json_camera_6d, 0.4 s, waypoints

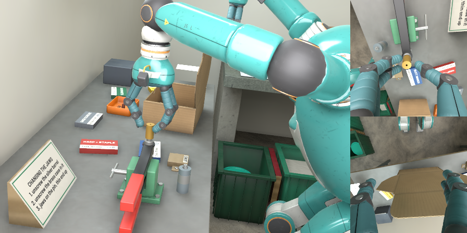R 178 -252 1280, -10 93 35, -23 32 -92, 126, tips 0 -75 146, 12 74 147, -12 74 147. L -57 13 906, -10 93 35, -95 -19 23, 24, tips 0 20 145, 12 -20 146, -12 -21 146. Base. Camera 480, 10 -93 -35
{"right": {"position": [0.178, -0.252, 1.280], "rotation": [0.968, 0.175, -0.182, -0.231, 0.323, -0.918], "gripper": 0.126, "thumb": [0.000, -0.075, 0.146], "index": [0.012, 0.074, 0.147], "middle": [-0.012, 0.074, 0.147]}, "left": {"position": [-0.057, 0.013, 0.906], "rotation": [-0.286, 0.312, -0.906, -0.953, -0.194, 0.233], "gripper": 0.024, "thumb": [0.000, 0.020, 0.145], "index": [0.012, -0.020, 0.146], "middle": [-0.012, -0.021, 0.146]}, "base": [0.000, 0.000, 0.000]}

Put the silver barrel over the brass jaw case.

{"right": {"position": [0.178, -0.252, 1.280], "rotation": [0.968, 0.175, -0.182, -0.231, 0.323, -0.918], "gripper": 0.126, "thumb": [0.000, -0.075, 0.146], "index": [0.012, 0.074, 0.147], "middle": [-0.012, 0.074, 0.147]}, "left": {"position": [-0.029, -0.015, 0.884], "rotation": [0.265, 0.367, -0.892, -0.959, 0.002, -0.284], "gripper": 0.037, "thumb": [0.000, 0.027, 0.145], "index": [0.012, -0.026, 0.146], "middle": [-0.012, -0.026, 0.146]}, "base": [0.000, 0.000, 0.000]}
